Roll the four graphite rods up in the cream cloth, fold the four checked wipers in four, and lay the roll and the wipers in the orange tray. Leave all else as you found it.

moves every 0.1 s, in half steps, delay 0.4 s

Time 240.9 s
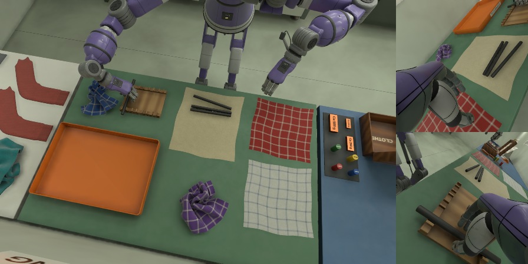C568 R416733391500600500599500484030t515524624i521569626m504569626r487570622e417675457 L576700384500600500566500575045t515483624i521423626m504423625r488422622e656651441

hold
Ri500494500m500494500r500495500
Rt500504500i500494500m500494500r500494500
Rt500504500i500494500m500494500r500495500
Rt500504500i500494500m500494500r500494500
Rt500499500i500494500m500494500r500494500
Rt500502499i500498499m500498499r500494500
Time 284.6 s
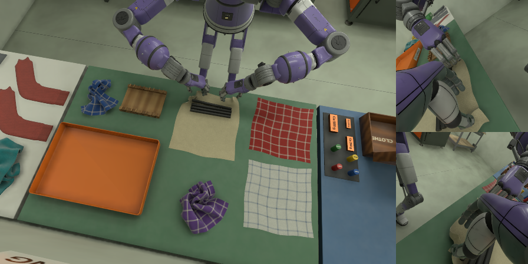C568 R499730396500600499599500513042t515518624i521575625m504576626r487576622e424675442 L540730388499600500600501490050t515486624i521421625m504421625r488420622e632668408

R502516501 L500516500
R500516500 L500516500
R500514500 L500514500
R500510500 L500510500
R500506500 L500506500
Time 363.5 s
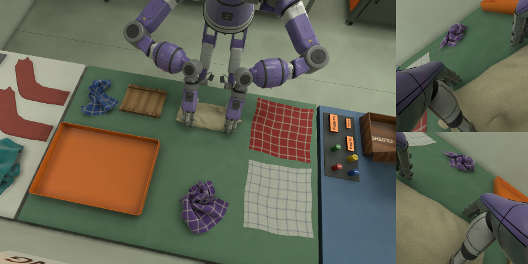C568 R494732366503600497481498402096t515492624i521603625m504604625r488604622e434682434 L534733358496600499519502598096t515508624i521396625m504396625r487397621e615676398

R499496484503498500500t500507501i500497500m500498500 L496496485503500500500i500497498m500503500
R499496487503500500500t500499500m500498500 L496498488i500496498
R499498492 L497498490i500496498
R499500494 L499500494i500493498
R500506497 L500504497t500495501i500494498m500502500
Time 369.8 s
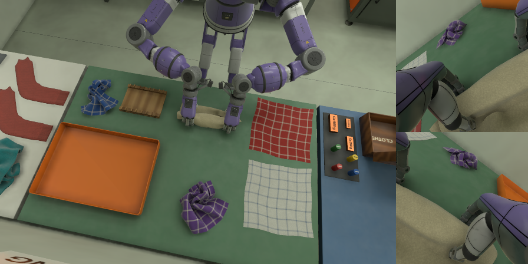C568 R493737361503600499481500402041t515511625i521570626m504565626r487553622e436684433 L533737353496600500519501598041t515493624i522438626m504436626r487450622e612678398

R500484500m500493500 L500484500i500506499m500506499
R500484500m500493499 L500484500i500506499m500506500
R500484500m500493499 L500484500i500505499
R500484500m500493499 L500484500i500504499m500505500
R500486500t500511499i500495499m500498499r500507500 L500484500t500490500i499500500m500501500
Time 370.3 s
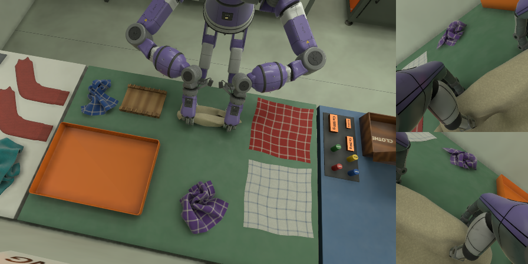C568 R493734361503600500481501402034t515514625i521570626m504557626r487547621e436683433 L533735354497600501519500598030t515490624i521447626m504444625r487453622e613677398

R500488500t501520497i500490498m501497498 L500486500t501481498i499504498m500503498
R500490500t501525495i500487497m501496497r500505500 L500490500t501474496i499509496m500505497
R498492499i500490498m501493497r500500501 Lt501477495i499511495m501506497
Rm500489496r500497500 Lt501487497i500509497m501505499
Ri500496499r500496500 L500500500t501490498
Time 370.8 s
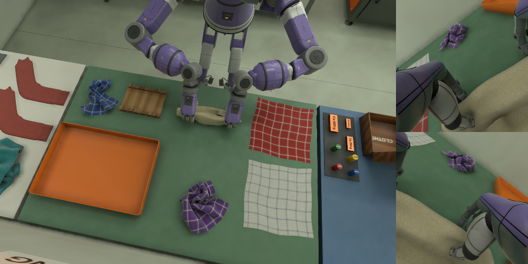C568 R493730361503600500481501402021t515522624i521565625m504550626r487552621e435681432 L533730353497600501519500598015t515481624i520452625m504451625r487453622e613676397

Rt500507499i500496499r500496500 Lm500503500
Rt500507499i500496499r500497500 Lt500488497
Rr500497500 Lt500488497
Rt500508498i499495499 Lm500503498
Lt500488497
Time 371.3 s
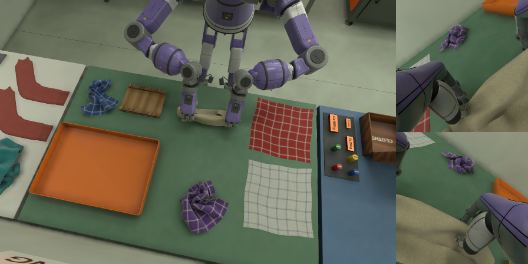C568 R493729361503600500481501402000t516537621i521556623m503546625r487549622e435681432 L533730353497600501519500598000t516469623i522457623m505455624r487453622e613675397

hold
Ri500495499
Lt500488496i497506497
hold
Rt500509497
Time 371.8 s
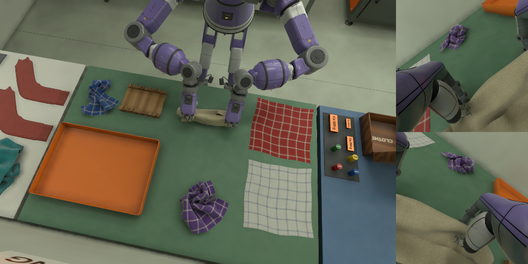C568 R493729361503600500481501402000t516537622i520555624m503546625r487547622e435681432 L533730353497600501519500598000t516469623i523456623m504455624r487453622e613675397

R500504500i500495498 L500502500
R502508501 L500504500t501488497
R502512501 L500508500
R500514500 L500510500
R500516500t500507498i500497499m501496498 L500510500
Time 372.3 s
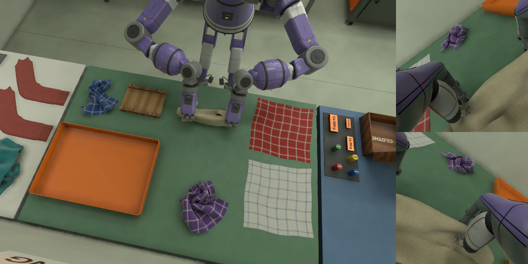C568 R493729361503600500481501402000t516537622i521555624m503546625r487547622e435681432 L533730353497600501519500598000t516468623i521455624m504456624r487453622e613675397

R502520501t500502500i500499500m501497499 L500508500
R500520503t499500500i500501500 L500508500
R499520502t500501500m501497498 L500510500
R499518502t500504499i500499500 L500508500
Rt500506498m500499499 L501506498
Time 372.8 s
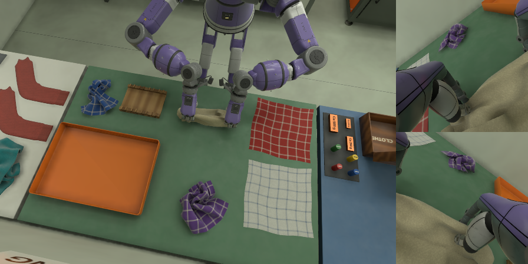C568 R493732361503600500481500402000t516536623i521554624m503547626r487547622e436683432 L533732353497600501519500598000t516468623i521455624m504456624r487453622e613676397

R499514502501500498500t500507498i500498500
Rt500508498m500498500
Rt500509497i500498499
Rt500510497i500497499m501498499
R500500497500500500500t500511497m501498499
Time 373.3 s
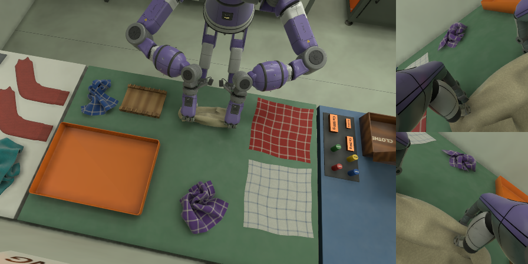C568 R493733361503600499481500402000t516534623i521553624m504545624r487547622e436683433 L533733353497600501519500598000t516468623i521455624m504456624r487453622e613677398

Rt500512496
R501502498i499497499m500497499
hold
hold
hold
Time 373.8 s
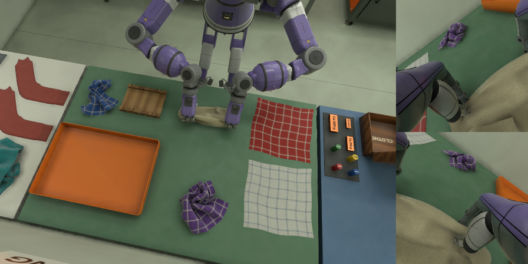C568 R493733361504600499481500402000t516535623i521552624m505546624r487547622e436683433 L533733353497600501519500598000t516468623i521455624m504456624r487453622e613677398

R500500500
hold
hold
hold
hold
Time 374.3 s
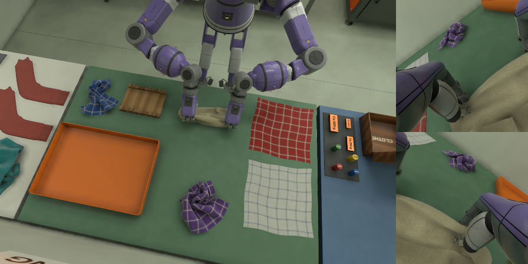C568 R493733361504600499481500402000t516536623i520552623m504545624r487547622e436683433 L533733353497600501519500598000t516468623i521455624m504456624r487453622e613677398

Rt500504499i501504501m500504501r499508502 Lt500495499i500499500m500494502r499492502
Rt499483503i501524504m499528504r497527504 Lt499515503i501474505m499471505r498477504
Rt499463503i501541503m500543503r497543502 Lt499533502i501453503m500456503r499455501
Rt499463501i500535501m500544501r501537499 Lt500535501i500454501m500459500r500462499
Rt500474498i500524498m501530497 Lt500529497i499472497r502477497
Rm500515497r503512497 Lt500519496i499488497m500486497r502488497
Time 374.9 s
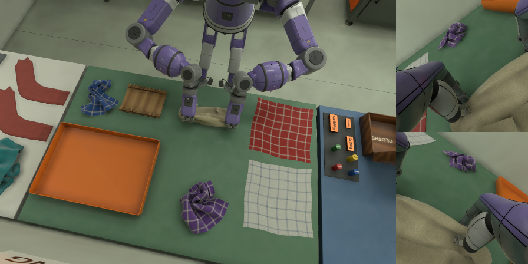C568 R493733361504600499481500402007t516534624i521560625m504552625r486557624e436683433 L533733353497600501519500598007t516469624i521449626m504446627r486444624e613677398

Rr501508498 Lt500513496r501492498
Rm500502500 Lt500501500
Lt500495502
Lt500493502
hold
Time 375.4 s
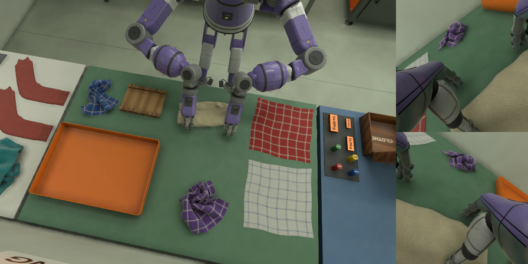C568 R493733361504600499481500402089t515495625i521599626m504599625r487596623e436683433 L533733353497600501519500598093t515510623i521402626m504403626r487404622e613677398

Lt500497500
hold
Lt500499500
hold
hold
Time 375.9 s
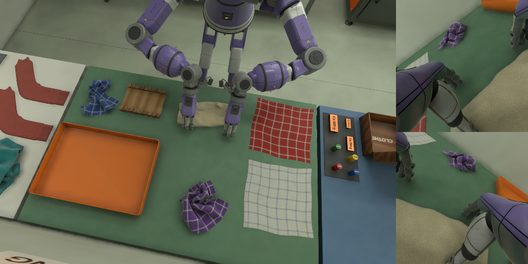C568 R493733361504600499481500402090t515494624i521599626m504600625r487600622e436683433 L533733353497600501519500598091t515506624i521401625m504401625r487400622e613677398

hold
hold
hold
hold
hold
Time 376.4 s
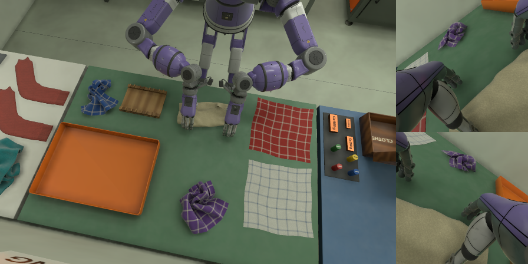C568 R493733361504600499481500402090t515494624i521599626m504600625r487600622e436683433 L533733353497600501519500598090t515505624i521401625m504401625r487400622e613677398

hold
hold
hold
hold
hold
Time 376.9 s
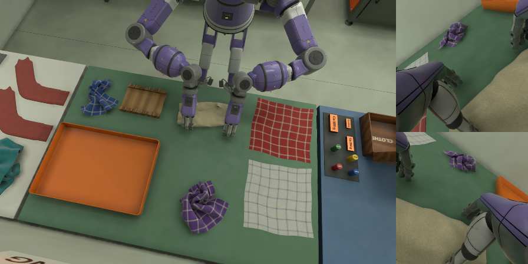C568 R493733361504600499481500402090t515494624i521599626m504600625r487600622e436683433 L533733353497600501519500598090t515505624i521401625m504401625r487400622e613677398

hold
hold
hold
Lt500500501
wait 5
Lt500500499
R500502500r500501500 L500498500t500498499i500504500m500504500r500504500
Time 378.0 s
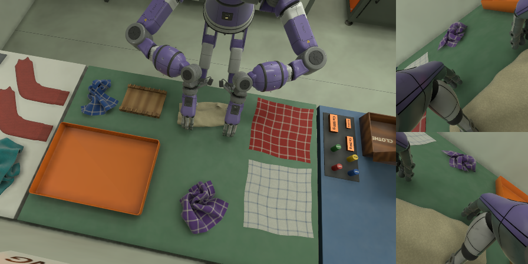C568 R493733361504600499481500402090t515494624i521599626m504600625r487600622e436683433 L533733353497600501519500598090t515506625i521401625m504401625r487400622e613677398

R499506502502498501500 L499492502t500497499
R499506502503496502500 L500488503500496500500t500498500i500502500m500501500r500506500
R499500502502492501500 L501488508500492500500t500498500i500501500m500501500r500501500
R500496500500488500500 L501492516502490501500
R500496500503484500500 L502496528502486501500
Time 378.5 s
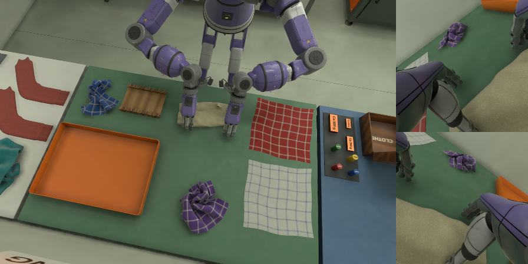C568 R493733361504600499481500402090t515494624i521599626m504600625r487600622e436683433 L533733353497600501519500598086t515504624i521403625m504403625r487402622e613677398

R501500498503484500500 L503500531501482498500
R501502498500486500500 L501502527501484498500
R500504500500488500500 L501504520500488500500
R499506502500492500500 L499506512500492500500
R500510500500496500500 L500512507
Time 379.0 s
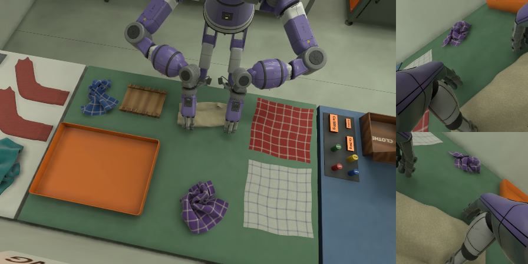C568 R493733361503600502492502400090t515494624i521599626m504600625r487600622e435682433 L534731359496600501508499600082t515501624i521405625m504405625r487404622e612678398

R500514500500496500500 L500516503500498500500
R500516500 L500518503500498500500
R497514500 L500514500
R500510500 L500514500
R500510500
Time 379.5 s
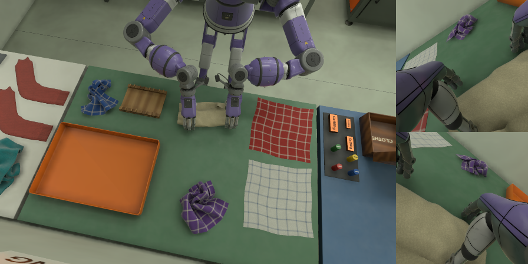C568 R493735361503600502500502400090t515494624i521599626m504600625r487600622e434682434 L534733362496600501501499600082t515501624i521405625m504405625r487404622e611680398

hold
R499508502
Rm500502500
Rm500502501 Lt500498501
R500506500 L500502497
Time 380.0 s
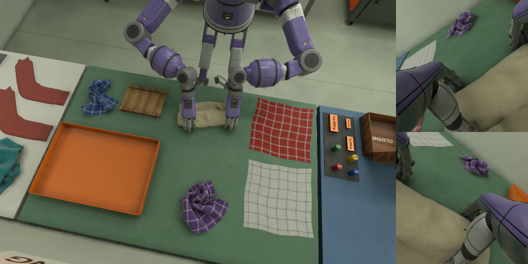C568 R493737361503600501500501400090t515494624i521599626m504599625r487600622e434683435 L534735362496600501501499600083t515503624i521405625m504405625r487404622e611681399

R498506499 L499504494
R500506497m499502501 L499506494
R500506497 L499506494t501499500
R500506497m499504500 L501506496
L500506497
Rm500505500 L500506497t500499500
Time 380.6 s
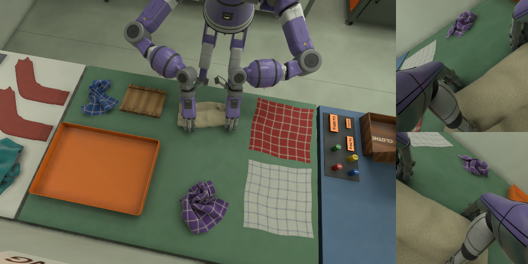C568 R493737361503600501500501400090t515494624i521599626m504598625r487600622e434683435 L534736361496600501501499600082t515501625i521405625m504405625r487404622e611682399

hold
R498504499 L500506500
hold
Lm501499501
hold
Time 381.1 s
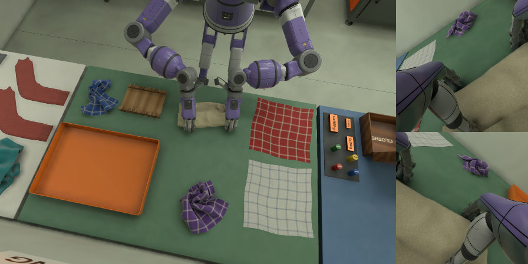C568 R493737360503600501500501400090t515494624i521599626m504599625r487600622e434683435 L534737361496600501501499600082t515501625i521405625m504406625r487404622e610682399

Lm501498501
hold
Rt500503500i500499499m500499500r500498500 Lt499498500i500503500m500502501r500502500
Rt500506500i500496499m500495500r500496500 Lt500496500i500505500m500505500r500505500
Ri500496500r500496500 Lt500496500i501505500r500505500
Rt500505500i500494500m500494500r500496500 Lt500496500i501505500m500505500r500505500
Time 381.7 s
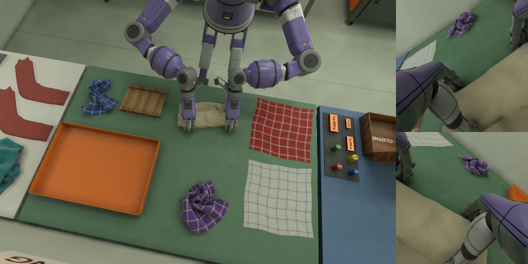C568 R493737360503600501500501400091t515494624i521599626m504600625r487600622e434683434 L534737361497600500501500600082t515501625i521405625m504405625r487404622e610682399

Rt500505500i500494500m500494500r500496500 Lt500495500i500505500m500505500r500505500
Rt499505500m500494501r500495500 Lt500495500i500506500m500505500r500505500
R502504501t499505500i500495500m500494501r500495500 L500504500t500495500i500506500m500505500r500505500
Rt500505500i500494500m500494501r500495500 Lt500495500i500505500m500505501r500505500
R502506501t500505500i500494500r500495500 Lt500495500i500505500m500505501r500505500
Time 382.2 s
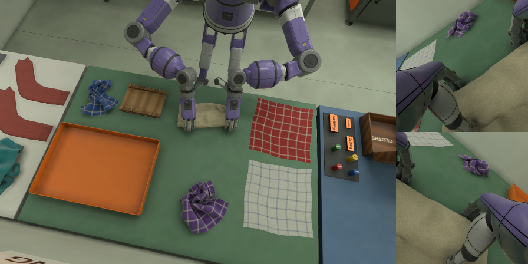C568 R493737360503600501500501400077t516502624i521592625m504596625r487595622e434683434 L534737360496600500501500600073t515498624i521413625m504408625r487411622e610682399

Rt500504500i500494500m500495500r500495500 Lt500495500i500505500m500505500r500505500
Rt500504500i500494500m500495500r500495500 L500506503t500495500i500505500m500505500r500505500
Rt500504500i500495500m500495500r500495500 Lt500495500i500505500m500505500r500505500
Rt500504500i500495500m500495500r500495500 Lt500494500i500505500m500505500r500505500
Rt500505500i500495500m500495500r500495500 Lr500505500
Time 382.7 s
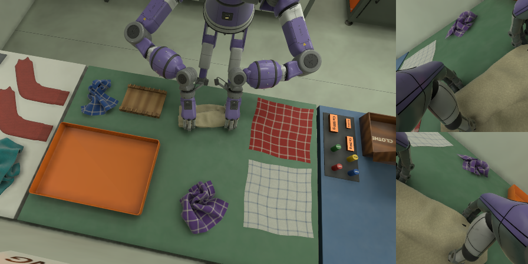C568 R493737360503600501500501400065t515508624i521584625m504593625r487587622e434683434 L534737360497600500501500600061t515493624i521421625m504414625r487419622e610682399

Ri500495500m500495500r500495500 Lt500499500i500505500m500505500r500505500
R499506502i500495500m500495501r500495500 Li500505500m500504501r500505500
Rt500504500i500495500m500495501r500495500 Li500506500m500504501r500505500
Rt500504500i500495500m500495501r500495500 Li500506500m500505500r500505500
Rt500505500i500495500r500495500 Li500506500m500505500r500505500
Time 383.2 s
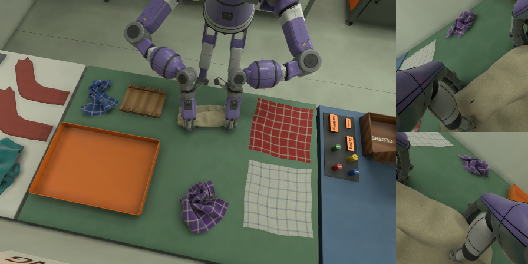C568 R493737360503600501500501400056t515512624i521578625m504587625r487578622e434683434 L534737360496600501501499600054t515492624i521425626m504421625r487427622e611682399

Ri500495500m500495500r500495500 Li500506500m500505500r500505500
R500506503t500505500i500494500m500495500r500494500 Li500507499m500505500r500505500
Rt500505500i500494500m500495500r500494500 Li500507499m500505500r500506500
Rt500505500i500493500m500495500r500494500 Li500507499m500505500r500506500
Rt500505500i499493499m500495500r500494500 Li500505500m500504500r500506500
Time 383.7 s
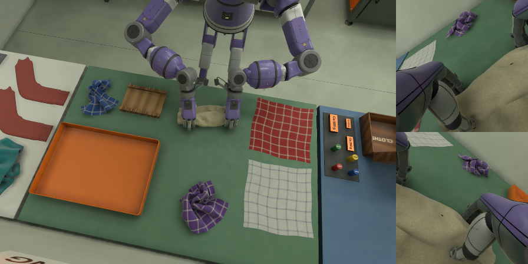C568 R493737360503600501500501400049t515514624i521573626m504583625r487570622e434683434 L534737360496600500501500600048t515492624i521432626m504427625r487434622e611682399

Rt500506500i499492499m500495500r500494500 Li500505500m500504500r500506499
Ri500491499m500495500r500494500 Li500506499m500504500r500507499
Rt500502499m500495500r500494500 Li500507499m500504500r500507499
R499504502i500493499m500495500r500494499 Li500506499m500504500r500506500
Ri500493499m500495500r500494499 Li500505500m500504500r500506500
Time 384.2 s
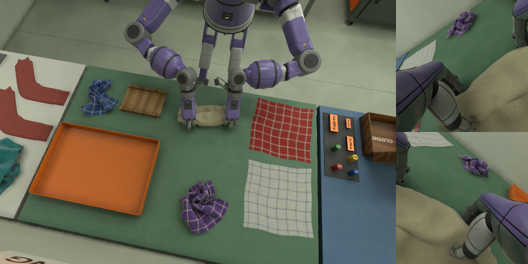C568 R493737360503600501500501400040t515517625i521569626m504575625r487561622e434683434 L534737360496600501501499600043t515493624i521438626m504434625r487442622e611682399

Rt500501500i500493499m500495500r500494500 Li500505500m500504500r501506500
R500506500m500495500r500495500 Li500505500m500504500
Ri499494499m500495500r500494500 Li499507499m500504500
Ri499494500m500495500r501495499 Li499507499m500504500
Ri500494500m500495500 Li500507498m500504500r500502499
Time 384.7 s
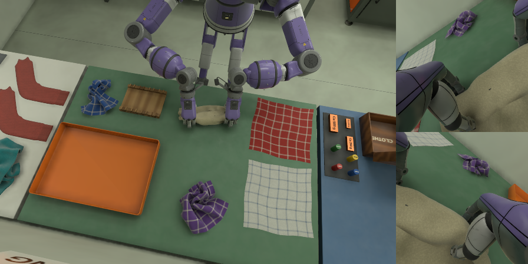C568 R493737360503600502500502400034t515515624i522562626m504567625r487553622e434683434 L534737360496600501501499600036t515493624i522445626m504440625r487450622e611682399

Ri500493499m500495500 Lm500504500
R500506503i500491499m500495500 Li500503499m500504500
Ri500491499m500495500r500499500 Li499500500m500504500
Ri500491499m500495500 Lm500504500
Ri499491498m500495500 L500506500m500504500
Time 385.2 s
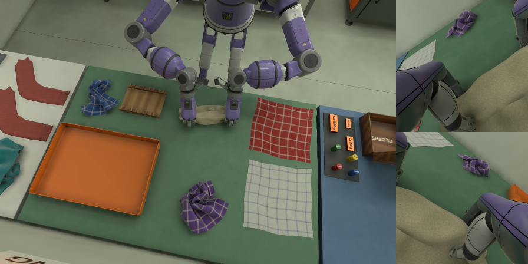C568 R493737360503600501500501400031t515514624i521559627m504560625r488548622e434683434 L534737360496600501501499600032t515494624i522450625m504446625r488452622e611682399

R499504502m500495500 Lt500491500m500502500
R499504502i499496499m500495500 Lt501480499i500506498m500501499
Ri500498499m500495500 Lt501471497i499511496m500503498
R500506500t500511500i500496499m500499500 Lt502465495i498515494m501506497r501504498
Rt501520498i499491497m500498499 L499506502t502467494i498515493m501508497
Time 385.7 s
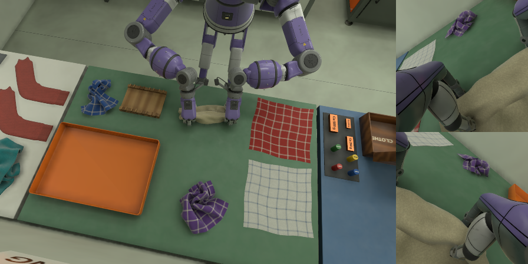C568 R493737360503600502500502400022t515514624i521551626m504551625r488547622e434683434 L534737360496600501501499600029t515493624i521449626m504451625r487452622e611682399

Rt502529495i498487495m500497498 Lt502470493i497515493m501506498
Rt503532492i498484493m501494497 L498504499i494513494
Lt501470493m500506498
R500504500t502526493r501496498 L500504500i496513494
Lt502472494i493512494
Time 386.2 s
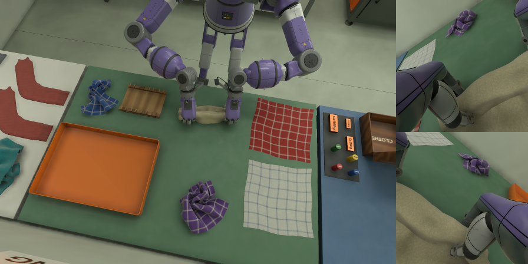C568 R493737361503600502500502400015t514518625i519550625m504548625r488548622e434683434 L534737361496600502501498600016t516484624i523452625m505454624r488454621e611682399

Rm500496499 Li494514494
Rt502522494 L500504500t502473494i499516493
Rt502523494m500496498
R500504497
L500506500
